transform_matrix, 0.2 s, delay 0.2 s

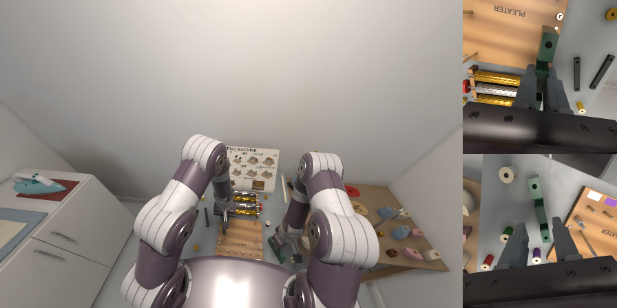R 275 -196 111, 1 0 -100, -49 87 0, 36. L 345 69 172, -1 0 -100, 1 100 0, 15. Base. Camera 24 8 919, 72 7 -69, 10 -100 0
right matrix: -0.871 -0.490 0.005 0.275 -0.490 0.871 0.002 -0.196 -0.005 -0.001 -1.000 0.111; gripper: 0.036
left matrix: -1.000 0.005 -0.013 0.345 0.005 1.000 -0.004 0.069 0.012 -0.004 -1.000 0.172; gripper: 0.015
base: 0.000 0.000 0.000

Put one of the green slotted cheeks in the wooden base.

right matrix: -0.860 -0.510 0.005 0.272 -0.510 0.860 0.004 -0.197 -0.006 0.001 -1.000 0.095
left matrix: -1.000 0.006 -0.013 0.345 0.006 1.000 -0.003 0.068 0.013 -0.003 -1.000 0.172; gripper: 0.007
